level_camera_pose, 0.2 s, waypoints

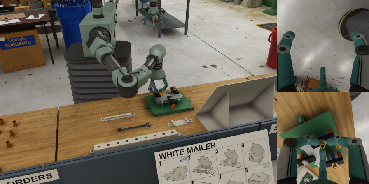R 83 717 1188, -1 100 0, 64 1 77, 21, tips 0 -19 133, 16 9 132, -16 9 132. L 105 553 1959, 0 100 0, -1 0 -100, 142, tips 0 82 147, 71 -41 147, -71 -41 147. Base. Camera 788, -2 52 86, 100 3 0
R521679547499600500564501577021t500500500i500500500m500500500 L526638740500600500499500400142t500500500i500500500m500500500 B500500500

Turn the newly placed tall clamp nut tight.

R521679547499600500522501598021
